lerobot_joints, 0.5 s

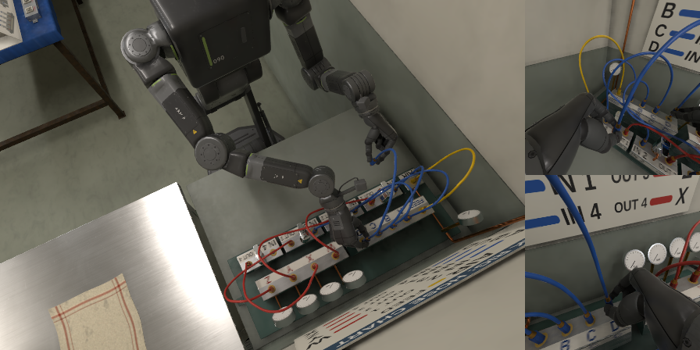R joints 64 -4 -65 47 8 -52 115, 710 71 154, 46 53 -72, 78 -63 4, 1, tips 15 36 124, 16 59 126, 6 45 62, -10 44 55, -22 42 50. L joints 18 12 -2 118 8 -80 67, 534 226 194, 49 -50 -72, -72 -70 0, 3, tips 15 -32 124, 16 -55 126, 6 -45 63, -10 -43 56, -22 -42 51. Torso joints 392. Base. Camera 738 -214 1076, -35 13 -93, 49 87 -7
{"right_j1.pos": 64.5, "right_j2.pos": -4.3, "right_j3.pos": -65.0, "right_j4.pos": 47.1, "right_j5.pos": 8.1, "right_j6.pos": -52.2, "right_j7.pos": 115.1, "right_grip.pos": 1, "right_thumb_x.pos": 15.3, "right_thumb_y.pos": 35.7, "right_thumb_z.pos": 123.5, "right_index_x.pos": 15.9, "right_index_y.pos": 58.7, "right_index_z.pos": 125.6, "right_middle_x.pos": 6.4, "right_middle_y.pos": 45.2, "right_middle_z.pos": 62.4, "right_ring_x.pos": -10.0, "right_ring_y.pos": 43.7, "right_ring_z.pos": 55.3, "right_little_x.pos": -22.3, "right_little_y.pos": 42.5, "right_little_z.pos": 50.0, "left_j1.pos": 18.2, "left_j2.pos": 12.2, "left_j3.pos": -1.8, "left_j4.pos": 117.8, "left_j5.pos": 7.5, "left_j6.pos": -80.3, "left_j7.pos": 66.6, "left_grip.pos": 3, "left_thumb_x.pos": 15.4, "left_thumb_y.pos": -31.9, "left_thumb_z.pos": 124.1, "left_index_x.pos": 16.2, "left_index_y.pos": -54.9, "left_index_z.pos": 126.0, "left_middle_x.pos": 6.4, "left_middle_y.pos": -45.0, "left_middle_z.pos": 62.8, "left_ring_x.pos": -10.0, "left_ring_y.pos": -42.7, "left_ring_z.pos": 55.5, "left_little_x.pos": -22.1, "left_little_y.pos": -41.7, "left_little_z.pos": 50.6, "t1.pos": 392.0, "forward.pos": 0.0, "left.pos": 0.0, "turn_left.pos": 0.0}

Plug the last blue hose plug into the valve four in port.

{"right_j1.pos": 64.1, "right_j2.pos": -3.6, "right_j3.pos": -65.0, "right_j4.pos": 48.7, "right_j5.pos": 8.0, "right_j6.pos": -53.1, "right_j7.pos": 115.1, "right_grip.pos": 0, "right_thumb_x.pos": 17.4, "right_thumb_y.pos": 51.6, "right_thumb_z.pos": 117.6, "right_index_x.pos": 18.7, "right_index_y.pos": 41.7, "right_index_z.pos": 118.8, "right_middle_x.pos": 6.3, "right_middle_y.pos": 45.2, "right_middle_z.pos": 63.0, "right_ring_x.pos": -10.1, "right_ring_y.pos": 43.0, "right_ring_z.pos": 55.6, "right_little_x.pos": -22.2, "right_little_y.pos": 41.6, "right_little_z.pos": 50.2, "left_j1.pos": 18.0, "left_j2.pos": 12.1, "left_j3.pos": -1.9, "left_j4.pos": 118.3, "left_j5.pos": 7.4, "left_j6.pos": -80.6, "left_j7.pos": 66.7, "left_grip.pos": 0, "left_thumb_x.pos": 16.6, "left_thumb_y.pos": -49.3, "left_thumb_z.pos": 118.2, "left_index_x.pos": 19.0, "left_index_y.pos": -36.4, "left_index_z.pos": 118.2, "left_middle_x.pos": 6.4, "left_middle_y.pos": -45.0, "left_middle_z.pos": 62.7, "left_ring_x.pos": -10.3, "left_ring_y.pos": -42.4, "left_ring_z.pos": 55.8, "left_little_x.pos": -21.6, "left_little_y.pos": -41.9, "left_little_z.pos": 51.3, "t1.pos": 392.0, "forward.pos": 0.0, "left.pos": 0.0, "turn_left.pos": 0.0}
